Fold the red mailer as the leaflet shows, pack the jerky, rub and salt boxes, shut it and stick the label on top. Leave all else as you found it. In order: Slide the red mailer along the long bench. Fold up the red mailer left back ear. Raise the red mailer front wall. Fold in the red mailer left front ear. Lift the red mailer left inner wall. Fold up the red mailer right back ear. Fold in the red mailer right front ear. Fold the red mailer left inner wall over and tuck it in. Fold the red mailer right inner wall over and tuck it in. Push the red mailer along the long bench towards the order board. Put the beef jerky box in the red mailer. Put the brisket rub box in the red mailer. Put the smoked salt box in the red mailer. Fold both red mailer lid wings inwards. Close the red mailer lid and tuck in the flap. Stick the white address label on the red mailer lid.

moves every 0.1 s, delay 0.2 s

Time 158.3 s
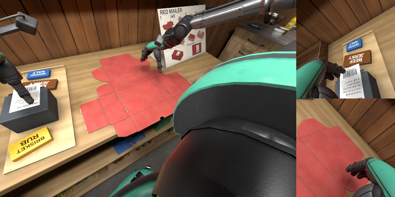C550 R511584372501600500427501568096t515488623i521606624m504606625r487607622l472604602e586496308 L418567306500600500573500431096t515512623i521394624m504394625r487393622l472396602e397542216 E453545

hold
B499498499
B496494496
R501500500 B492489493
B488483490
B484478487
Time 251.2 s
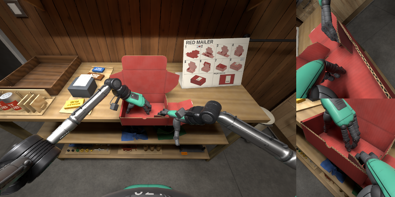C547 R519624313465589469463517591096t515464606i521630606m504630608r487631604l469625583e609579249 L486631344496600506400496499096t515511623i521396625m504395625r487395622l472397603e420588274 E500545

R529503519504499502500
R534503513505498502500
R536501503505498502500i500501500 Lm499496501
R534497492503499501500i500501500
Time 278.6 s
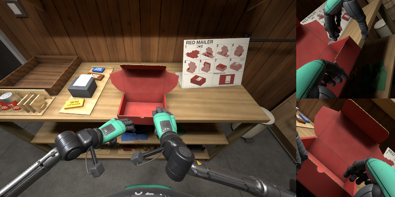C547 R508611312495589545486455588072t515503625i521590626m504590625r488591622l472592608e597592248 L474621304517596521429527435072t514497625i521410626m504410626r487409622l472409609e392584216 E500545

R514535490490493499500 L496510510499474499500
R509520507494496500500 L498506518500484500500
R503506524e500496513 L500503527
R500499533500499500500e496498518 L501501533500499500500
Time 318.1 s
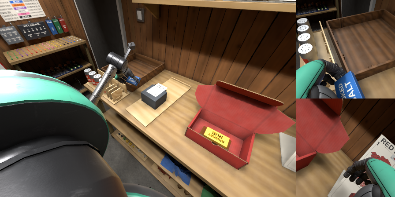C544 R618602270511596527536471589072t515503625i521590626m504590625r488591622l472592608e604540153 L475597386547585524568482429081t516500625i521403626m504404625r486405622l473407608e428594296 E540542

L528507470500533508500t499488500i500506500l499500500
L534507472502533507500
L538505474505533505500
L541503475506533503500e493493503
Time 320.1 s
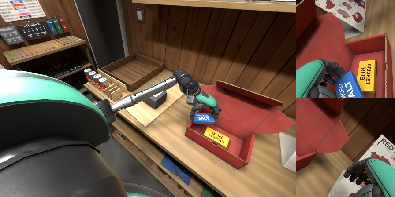C544 R618602270511596527536471589072t515503625i521590626m504590625r488591622l472592608e604540153 L559607326506600492401507515081t516500625i521404626m504404625r487405622l472408608e452586317 E540542

L524501485505519500500
hold
L499499500500500500500
hold
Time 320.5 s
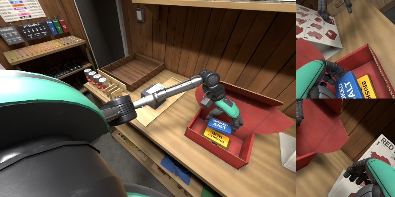C544 R618602270511596527536471589072t515503625i521590626m504590625r488591622l472592608e603540153 L572608319502600499413502550081t516500625i521404626m504404625r487405622l472408608e472582318 E540542

E498501
E482501
E453503
E419504
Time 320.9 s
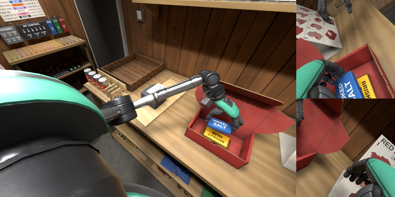C544 R618602270510596527535471589072t515503625i521590626m504590625r488591622l472592608e604540153 L572608319502600499413502549081t516500625i521404626m504404625r487405622l472408608e472582318 E540542

E393506
E382506
E391506
E418505
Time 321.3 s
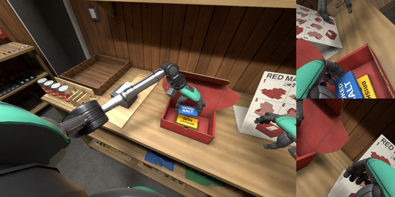C546 R597601308501596529503471596072t515503625i521590626m504590625r488591622l472592608e623539194 L536608338502600500401502516081t516500625i521404626m504404625r487405622l472408608e443582304 E520543

hold
hold
hold
hold
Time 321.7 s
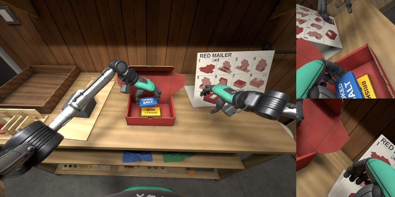C547 R564601336491596528471471591072t515503625i521590626m504590625r488591622l472592608e627539237 L497607345502600501402502482081t516500625i521404626m504404625r487405622l472408608e421581281 E501545

hold
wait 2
L499513500
L499527499
L499532499
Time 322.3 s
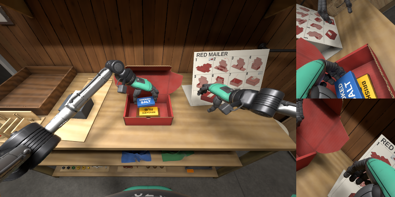C547 R563601337491596527470471591072t515503625i521590626m504590625r488591622l472592608e627539239 L496608345502600501402503481081t516500625i521404626m504404625r487405622l472408608e420581280 E500545

L499528499t501487501i499506501r501501500
L500521500
L500515500
L500507499
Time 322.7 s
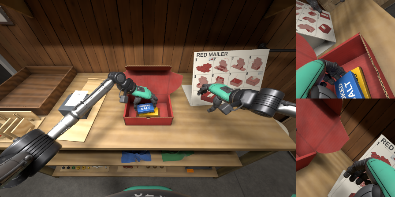C547 R563601337491596527470471591072t515503625i521590626m504590625r488591622l472592608e627539239 L495621344502600500402502481081t516500625i521404626m504404625r487405622l472408608e421585277 E500545

L500502499
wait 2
Rt500503500i500495500m500494500r500495500l500491501 Lt500494500i500503500m500503500r500501500l500499500
Rt500509500i500490500m500489500r500490500l500486501 Lt499500500i500501500m500501500r500501500l500499500
Rt500510500i500489500m500488500r500489500l500486501 Lt500501500i500499500m500499500r500499500
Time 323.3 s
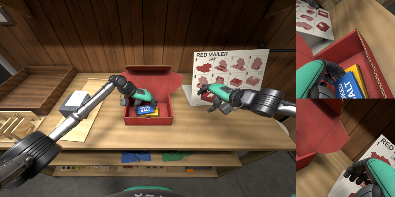C547 R563601337491596527470471591072t515503625i521590626m504590625r488591622l472592608e627539239 L496623344502600501402503481081t517500625i521404626m504404625r487405622l472408608e421586276 E500545

Rt500509500i500489500m500488500r500488500l500495500 Lt500501500i500498500m500498500r500498500l500499499
Rt500509500i500495500m500495500r500495500l500497500 Lt500501500i500497500m500497500r500497500l500497499
Rt500508500i500495500m500496500r500495500l500498500 Lt500502500i500497500m500497500r500497500
Rt500502500 Lt500505500i500496500m500496500r500495500l500492497
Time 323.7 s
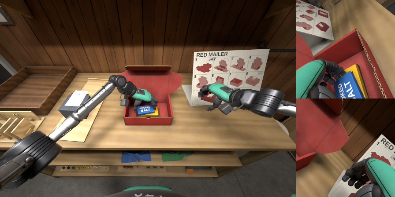C547 R563601337491596527470471591051t515512625i521579626m504577625r488579622l473578609e627539239 L495624344502600501402502481084t516502624i521403626m504403625r487404622l473408608e421586276 E500545

Rt500501500 Lt499505500i500498500l499492496
Rt500503499i500498500 Lt499504500r500497500
Rt500502500i500499500
L500491500
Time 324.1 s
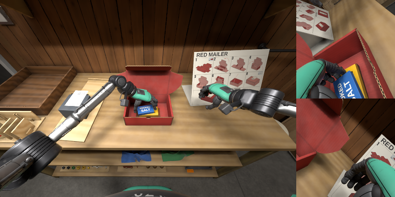C547 R563601337491596527470471591041t515518625i521574626m504574625r488574622l473576609e627539239 L495624344502600501402502481093t516507624i521398625m504399625r487399622l473403606e421586276 E500545

L500477500l500497498
L500468501
L500465500
R497495506498503502500 L492466498497493497500
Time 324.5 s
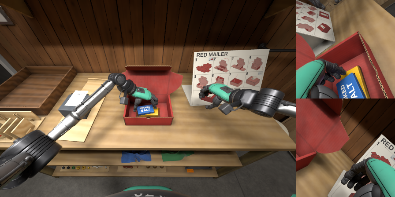C547 R563601337491596527470471591038t515520625i521573626m504573625r488574622l473576609e627539239 L495619344502600501402503481095t515508624i521398625m504398625r487398622l472402605e420585276 E500545

R491487517493508505500 L477469495494482492500
R487482523490510507500 L466473493492474489500
R485481525489510509500 L462474493491472488500
R486481524490510511500 L462474493490472488500
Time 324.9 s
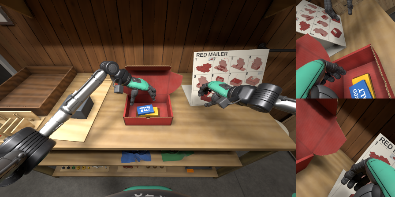C547 R561598341489597524476474594038t515520625i521573626m504573625r488574622l473576609e626543242 L491605343508600498405507469095t515508624i521398625m504398625r487398622l473402605e415583276 E500545

R487483522491509512500 L464474494491471488500e477504472
R489484522492508513500 L466475499492471489500
R490485521493508514500 L467477505492471489500
R491486519494507515500 L468478510492471489500
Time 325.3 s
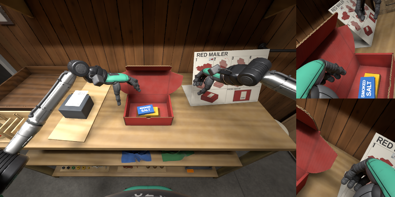C547 R555590351476596511494487599038t515520625i521573626m504573625r488574622l473576609e621554254 L476593340528596493430515430095t515508624i521398625m504398625r487398622l473402605e403585263 E500545

R493489517495506516500 L469478513492471489500
R495490516497505517500 L471481518492472488500
R497492514498504517500 L473486525490474486500
R498493513498504517500 L475492536489476484500
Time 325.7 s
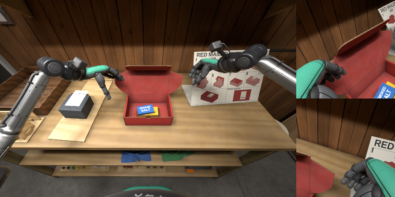C547 R550584359455589505506498600038t515520625i521573626m504573625r488574622l473576609e616558262 L462583344547588499470514406095t515508624i521398625m504398625r487398622l473402605e398585256 E500545

R498494513499504517500 L478498547488477482500
R498495510499503514500 L484502541490483485500
L493502520495492493500
R500498500 L499500504
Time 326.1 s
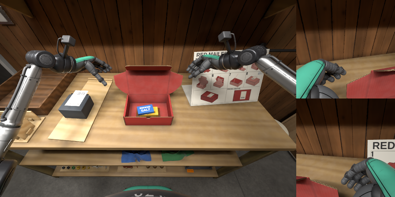C547 R547581365434575505512503599038t515520625i521573626m504573625r488574622l473576609e614561264 L451578360566575506509500400095t515508624i521398625m504398625r487398622l473402605e401585261 E500545

hold
R500499499
hold
L500501501
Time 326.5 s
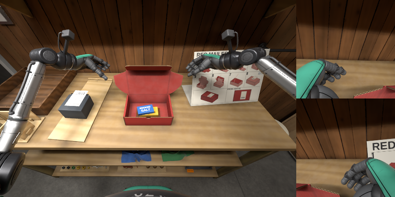C547 R547580366430571506513505599038t515520625i521573626m504573625r488574622l473576609e614562264 L450578365570571507516495401095t515508624i521398625m504398625r487398622l473402605e403584264 E500545

R499500501
R498500500
hold
hold
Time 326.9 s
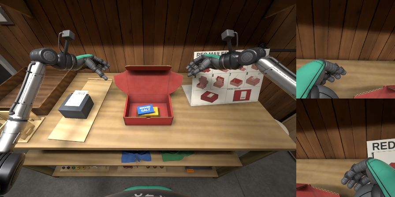C547 R547580366430571506513505599038t515520625i521573626m504573625r488574622l473576609e614562264 L450579365570571508516495401095t515508624i521398625m504398625r487398622l473402606e403584264 E500545

hold
R494507501 L507506502500501500500t500497500i500503500m500503500r500502500l499504502
R488515502499500501500 L515513504t500492500i500508500m500508500r500507500l499509504
R485518503 L518516503t500488500i500512500m500512500r500511500l499512503
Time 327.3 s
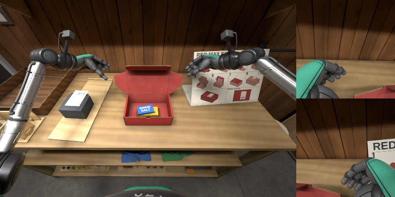C547 R546580366430571506513505599038t515520625i521573626m504573625r488574622l473576609e613562264 L450579365570571508516495401095t515508624i521398625m504398625r487398622l473402605e403584264 E500545

R485517502 L518517502t500489500i500511500m500512500r500511500l500512502
R484516501 L517516501t500489500i500511500m500512500r500511500l500512500
R485514501e494505504 L515515501500500500500t499488500i500511500m500512500r500511500l500509500
R490509500 L510510500t500489500i500511500m500512500r500511500l500504500
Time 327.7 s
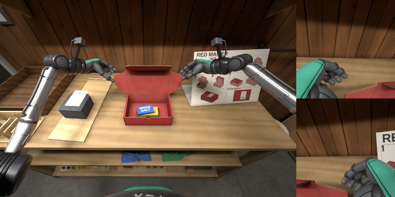C547 R540587367430571505513506599038t515520625i521573626m504573625r488574622l473576609e610566265 L457585366570571507515495401072t516497625i521410626m504410625r487408622l472415609e407587264 E500545

Lt500490500i500510500m500505500r500511500l500502500
Lt500497500i500505500m500505500r500505500
Lt500497500i500503500m500503500r500504500
Lt500500499i500502500m500501500
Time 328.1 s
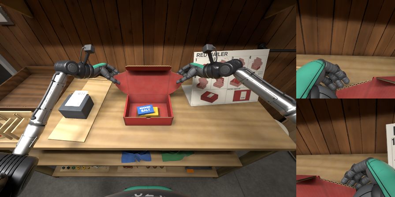C547 R536591367430571505513506599038t515520625i521573626m504573625r488574622l473576609e609567267 L461590366570571507515495401046t515484625i521424626m504423625r487422622l472423609e409589264 E500545

Lt500495499i500504499m500501499
Lt500498500i500500499m500501500
R501499499 L499499500t500497500i500501500
Lt500493499i500503500m500503500
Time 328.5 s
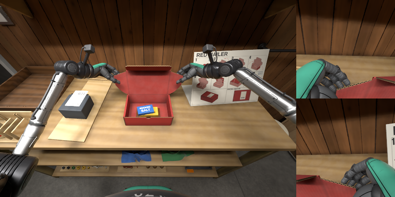C547 R536591367430571505513506599038t515520625i521573626m504573625r488574622l473576609e609567267 L461590366570571507515495401040t515481624i521428626m504425625r487426622l472424609e409589264 E500545

Lt500501500i500499500m500501500
Lt500502500i500498500
Lt500504501m500499500
Rt500507500i500494500m500495500r500494500l500495500 Lt500497500i500504500m500505500r500506500l500505500
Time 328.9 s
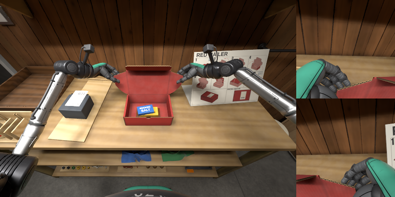C547 R536591367430571505513506599038t515520625i521573626m504573625r488574622l473576609e609567267 L461590366570571507515495401033t515476624i521430625m504427625r487426622l472424609e409589264 E500545

Li500504500m500505500
Ri500494500m500495500r500494500 Lt500495500i500504500r500506500l500505500
Rt500506500i500494500m500495500r500494500l500495500 Lt500497500i500504500m500505500r500506500l500505500
Rt500506500i500494500m500495500r500494500l500495500 Lt500497500i500504500m500505500r500506500l500505500
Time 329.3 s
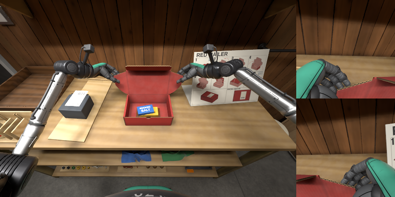C547 R536591367430571505513506599030t515525625i521569626m504570625r488570622l473572609e609567267 L461590366570571507515495401031t515477624i521430625m504431625r487430622l472427609e409589264 E500545

Ri500494500m500495500r500494500l500495500 Lt500497500i500504500r500506500l500505500
Rt500506500i500494500m500495500r500494500l500495500 Lt500497500i500504500m500505500r500506500l500505500
Rt500506500i500494500m500495500r500494499l500495500 Lt500497500i500504500m500505500r500506500l500506500
Rt500506500i500494500m500495500r500494499l500495500 Lt500496500i500504500m500505500r500506499l500506500
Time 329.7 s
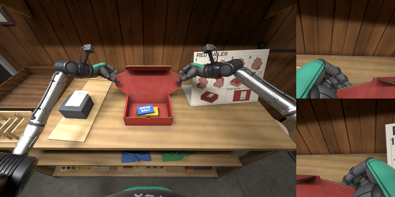C547 R536591367430571505513506599017t515531625i521562626m504564625r488563622l473567609e609567267 L461590366570571507515495401023t515473624i521435625m504436625r487437622l472433609e409589264 E500545

Rt500506500i500493500m500495500r500494500l500494500 Lt500496500i500505500m500505500r500506499l500506500
Rt500506499i500494499m500495500r500495500l500494500 Lt500496500i500505500m500505500r500506500l500506500
Rt500506499m500495500r500499500l500494500 Lt499496500i500505500m500505500r500505500l500506500
Rt500502499m500495500r500501499l500495500 Lt499496500i500505500m500505500r501500500l500505500
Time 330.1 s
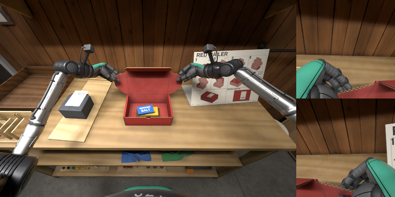C547 R536591367430571505513506599004t515538625i521555626m504558625r488557622l472561609e609567266 L461590366570571507515495401013t516469624i521440625m504442625r487444622l472440609e409589264 E500545

Rt500505498i500497499m500500499r500498499l500493500 Lt500496500i500505500m500504500
Rt501510497i500495498m500500499r500498499 Lt500495500i500505500
Rt501514495i500493497m500499498r500499500 Lt500499500i500501500m500501500r500501500l500503500
Rt501515495i499492497m500497498r500498499 Lt500495499i500502499m500502499
